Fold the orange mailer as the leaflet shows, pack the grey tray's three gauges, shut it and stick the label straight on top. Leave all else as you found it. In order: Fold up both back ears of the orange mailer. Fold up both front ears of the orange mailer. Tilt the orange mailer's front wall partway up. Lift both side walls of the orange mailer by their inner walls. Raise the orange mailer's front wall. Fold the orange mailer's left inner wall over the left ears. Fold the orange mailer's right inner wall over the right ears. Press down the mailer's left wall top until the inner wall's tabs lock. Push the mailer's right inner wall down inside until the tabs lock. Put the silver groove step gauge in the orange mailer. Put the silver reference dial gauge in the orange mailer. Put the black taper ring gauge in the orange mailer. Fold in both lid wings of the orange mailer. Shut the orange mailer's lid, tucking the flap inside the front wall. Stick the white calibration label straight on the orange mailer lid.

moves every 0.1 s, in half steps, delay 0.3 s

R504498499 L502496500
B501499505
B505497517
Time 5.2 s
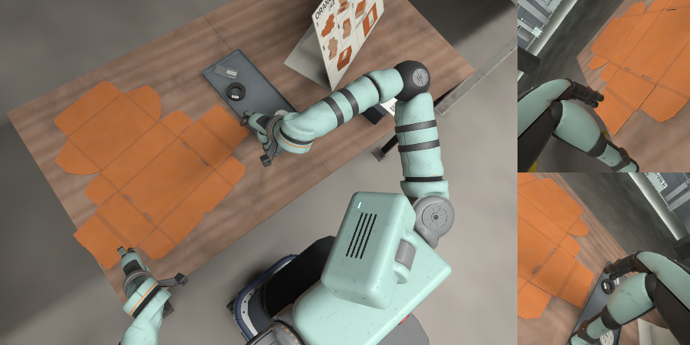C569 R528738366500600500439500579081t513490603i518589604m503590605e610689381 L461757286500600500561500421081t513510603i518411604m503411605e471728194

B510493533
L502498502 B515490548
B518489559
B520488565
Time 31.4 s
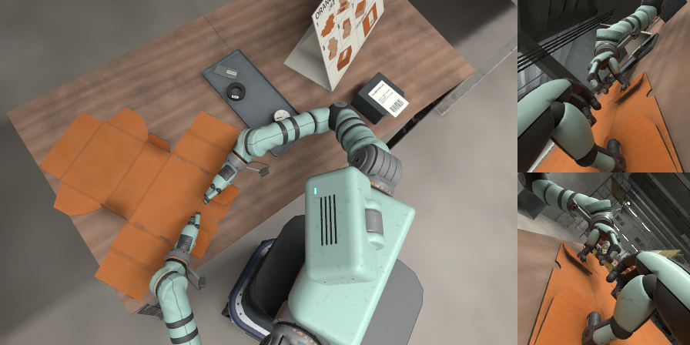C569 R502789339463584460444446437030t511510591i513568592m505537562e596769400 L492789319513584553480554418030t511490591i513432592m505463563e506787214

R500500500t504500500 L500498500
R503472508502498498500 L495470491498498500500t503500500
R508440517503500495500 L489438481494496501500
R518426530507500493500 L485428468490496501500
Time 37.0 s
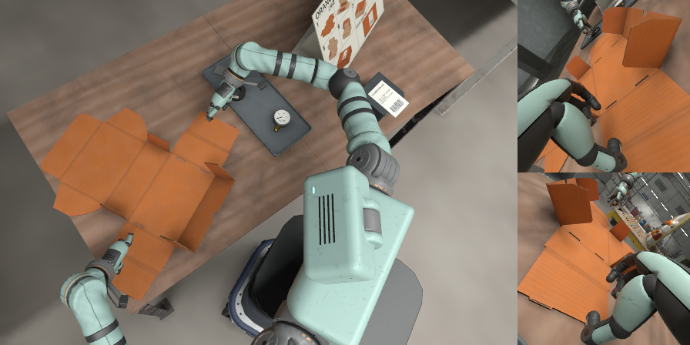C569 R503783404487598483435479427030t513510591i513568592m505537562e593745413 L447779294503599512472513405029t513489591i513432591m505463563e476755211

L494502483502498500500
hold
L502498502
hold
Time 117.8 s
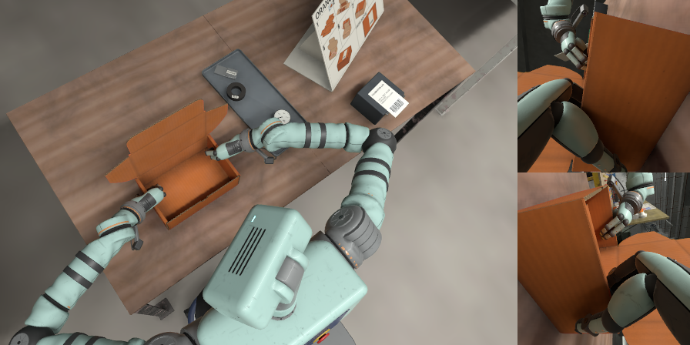C569 R501776371450580532421473445021t513504605i517535598m504539599e613744367 L462781342487580558421527445021t501507602i515472595m504474599e413745242

R580488523495502495500 L474452455485502494500
R593500527495502495500 L456476431475502491500
R597506527495502493500 L448486420470500490500
R597508529495502493500 L446488419470500488500
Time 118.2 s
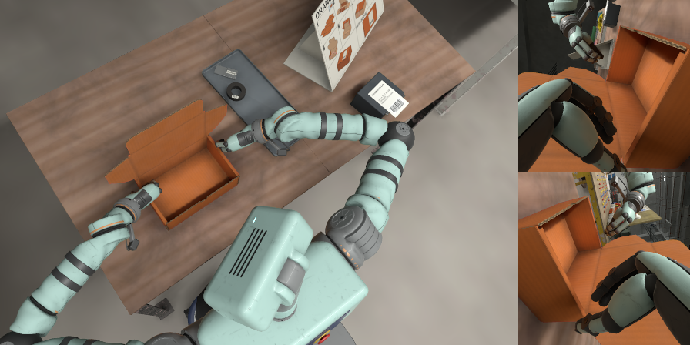C569 R510764373451581531421473446021t513504605i517536599m504539599e620732366 L460765338488582556422527443021t501507602i515472595m504474599e410735240

R599508531495502493500 L446490419470502488500
R599508531495502493500 L449490426470502490500
R599508529495502493500e546514453 L469494454481502493500
R599508529495502493500e546554451 L490498483
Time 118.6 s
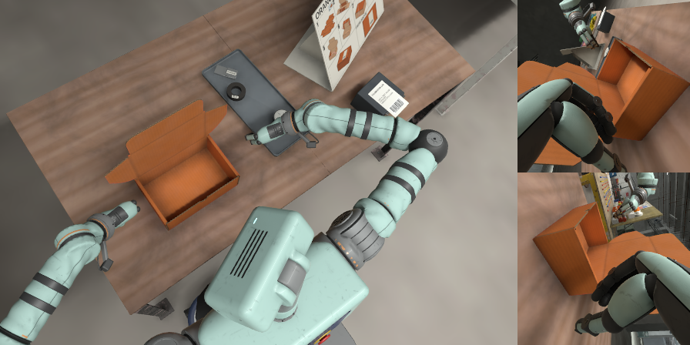C569 R531766379456585529418475448021t513504605i517536599m504539599e634722356 L449762321494592538424520439021t501507602i515472595m504474599e409718225

R603508532495504493500e536554455
R604508534495504493500e527548460
R603506532495504491500e521538465
R601508528495504491500
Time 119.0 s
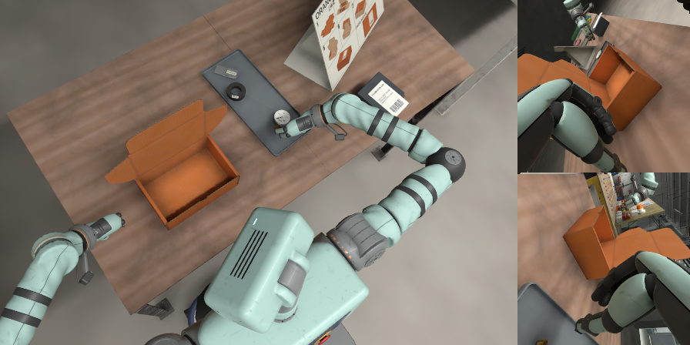C569 R552767386460588527417477450021t513504605i517536599m504539599e644723345 L444762312499596528424517437021t501507602i515472595m504474599e411713217

R601508528495504491500e509524481
R595508527495504493500
R559506518497502494500
R523502505
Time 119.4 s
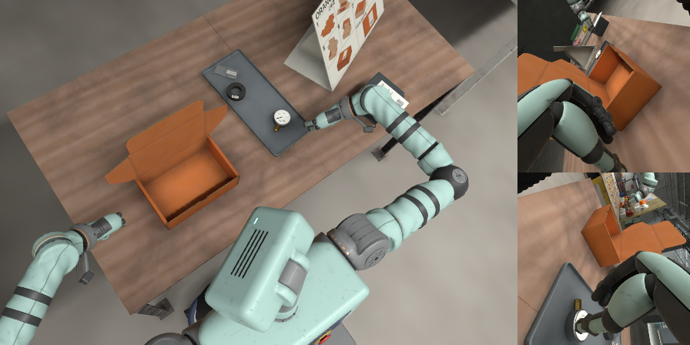C569 R574769393465591524414479453021t513504605i517536599m504539599e650731337 L444761313499596527424517437021t501507602i515472595m504474599e411713217

hold
hold
hold
hold
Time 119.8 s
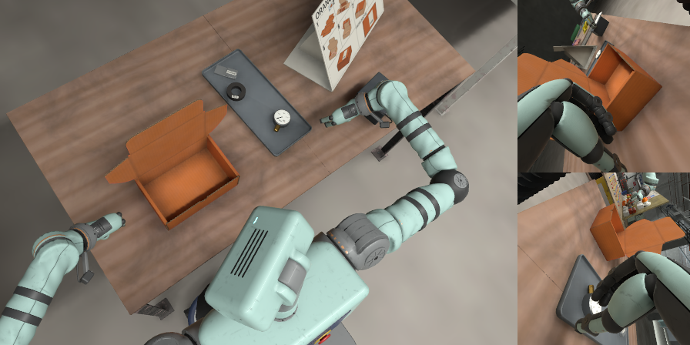C569 R585770396468592523413481454021t513504605i517536599m504539599e651733335 L444761313499596527424517437021t501507602i515472595m504474599e411713217

R502500498
R504500499
hold
hold
hold
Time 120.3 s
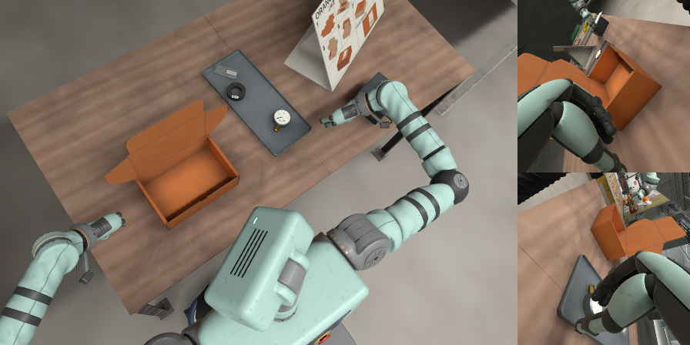C569 R585770396468592523413481454021t513504605i517536599m504539599e651733335 L444762313499596527424517437021t501507602i515472595m504474599e411713217

B500499503
B499496511
B498490524
B497485537
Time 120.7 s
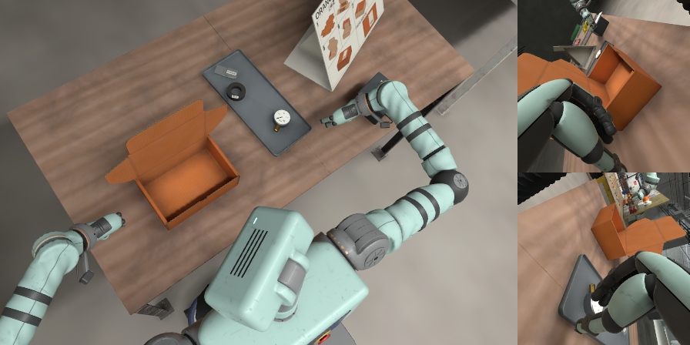C569 R585770396468592523413481454021t513504605i517536599m504539599e651733335 L444762313499596527424517437021t501507602i515472595m504474599e411713217

B497480549
B497476558
B496473566
R502498500 L502498500 B496471571
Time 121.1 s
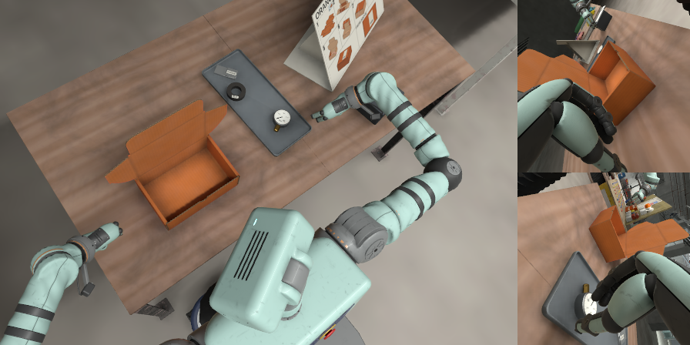C569 R577770401466592520418482446021t513504605i517536599m504539599e648733343 L443762305497596527430517431021t501507602i515472595m504474599e417713210

B496470574
B496470573
B496471570
B496474566
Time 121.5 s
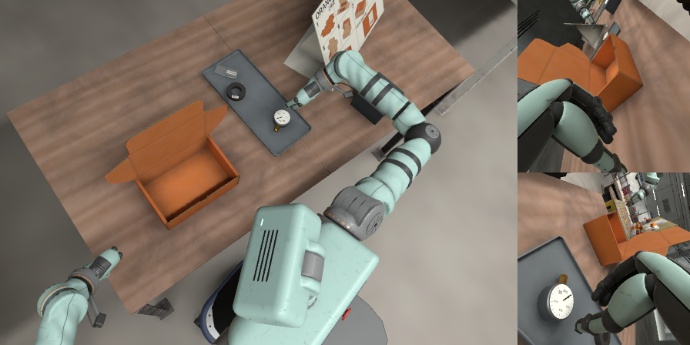C569 R556770410463592513430481431021t513504605i517536599m504539599e638733367 L445762289491596526445517418021t501507602i515472595m504474599e438713191

B497477559
B497480549
B497485537
B498490525
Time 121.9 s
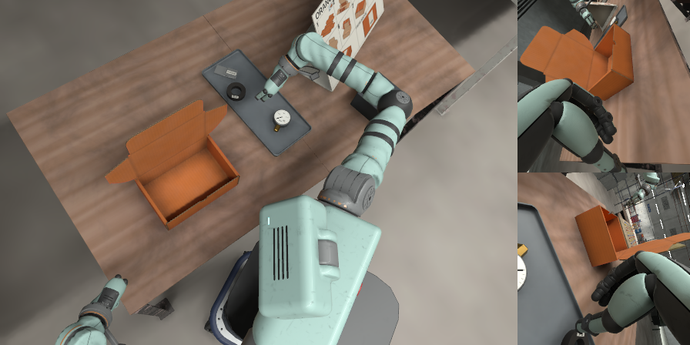C569 R533770415461592504446481418021t513504605i517536599m504539599e622733390 L449761274486596523463517408021t501507602i515472595m504474599e464713175

B499495511
hold
hold
hold
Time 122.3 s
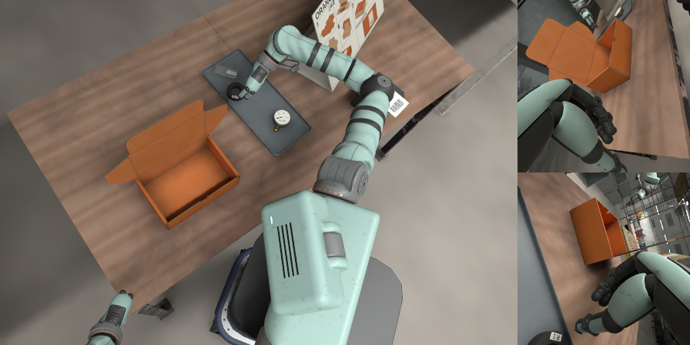C569 R522770415461592500455481413021t513504605i517536599m504539599e611733401 L453761266483596522473517405021t501507602i515472595m504474599e479713169

hold
R488504542503496494500t500511499i501509503m500508503e456508518 Lt503494502i503494504m500494503
R473512583506490485500t499506499i501527506m499526506e410518533 Lt512485502i505466510m500470507
R465514598510488482500t499499500i501533506m499530506e386522534 Lt511491502i504455510m499451506
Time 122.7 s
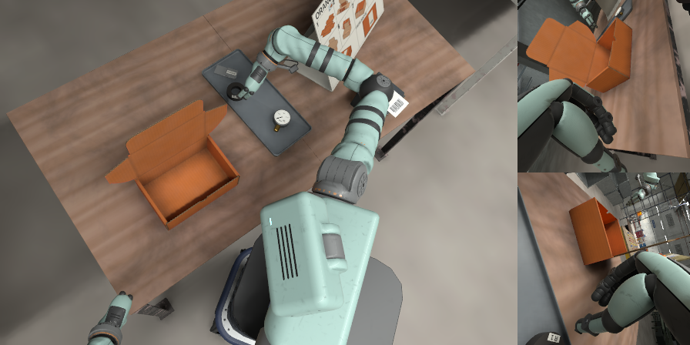C569 R522770415461592501455481413021t513504605i517536599m504539599e610733402 L453762266484596522473517405021t501507602i515472595m504474599e480713169

R466514600510488482500t500491500i500532503m500529503e377512527 Lt508501501i501457506m499452503
R468514599510490482500t500492500m500518500e362500521 Lt503512499i499467500m500468500
R470510591512490482500e352492511 Lt501513499i498482499m500478499
R481502553509494489500m500504500 Li498490499
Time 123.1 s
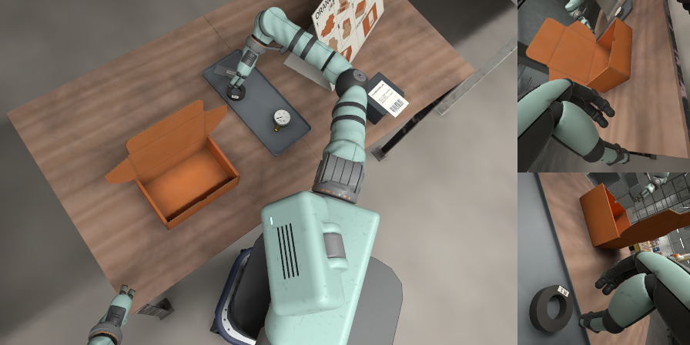C569 R516774432470595502460489409043t513508605i518563606m503564605e595736407 L453762267483596522473517405045t511496605i520438606m504440607e480713169

R494496515 Li499495499
hold
hold
hold
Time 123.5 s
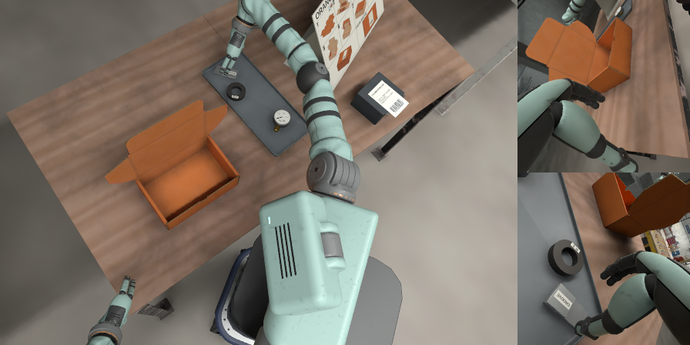C569 R511777448479598504465496406063t513502604i518577605m504577605e568736410 L452762266484596522473517405081t512510603i518413605m504412606e480713169

hold
hold
R499494496 L500500498
hold
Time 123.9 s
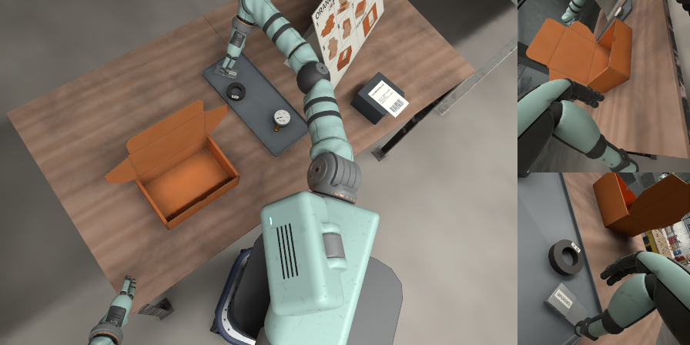C569 R511776448479598505465497406063t513502604i518577605m504577605e568735410 L453762266483596522473517405081t512510603i518411604m504411606e480713169

R502496498
hold
hold
R506532499500506500500t500506500i500494500m500494500
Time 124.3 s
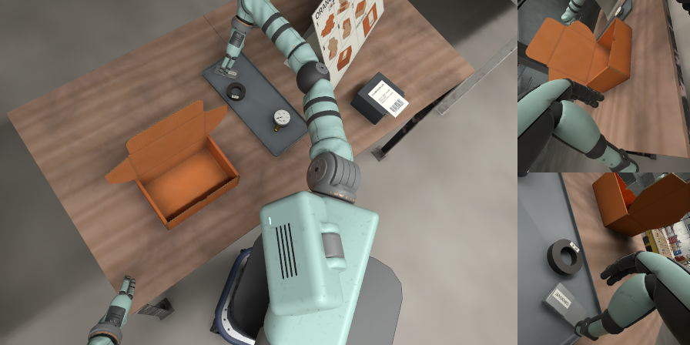C569 R511776447479598505465497406063t513502604i518577605m504577605e568735410 L453762266484596522473517405081t512510603i518411604m504411606e480714169

R508564501500512500500t500512500i500488500m500489500
R506564501t500512500i500488500m500488500
R504550499t500512500i500488500m500488500 L502496500
R501526496t500510500i500488500m500488500
